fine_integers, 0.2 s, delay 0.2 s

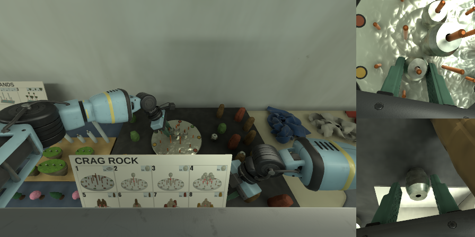R 269 -174 29, -14 40 -91, -94 -35 -1, 44. L 534 46 52, -2 -41 -91, -100 3 1, 32. Base. Head 0 46. Camera 129 0 566, 70 0 -72, 0 -100 0
26905,-17353,2914,-23386,16110,5088,4419,53362,4648,5235,19464,-20125,4171,3242,0,0,0,-7,8014

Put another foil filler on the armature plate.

26910,-17365,2812,-23375,16107,5099,3712,53363,4646,5247,19467,-20120,4172,4742,10,-2,-1,-5,8013
